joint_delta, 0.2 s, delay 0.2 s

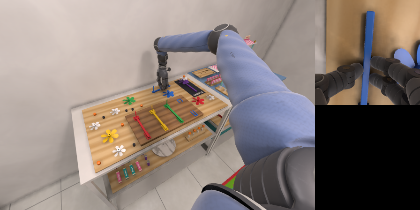R joints 100 39 -121 60 -72 19 -74, 944 -516 32, 0 0 -100, -99 -10 0, 9, tips 0 -18 177, 15 14 178, -15 13 179. Torso joints 632. Base. Head -28 41. Camera 132 -46 659, 66 -35 -66, -47 -89 0

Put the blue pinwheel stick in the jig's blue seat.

R507505503511488495519491t500507497i500497498m500497498
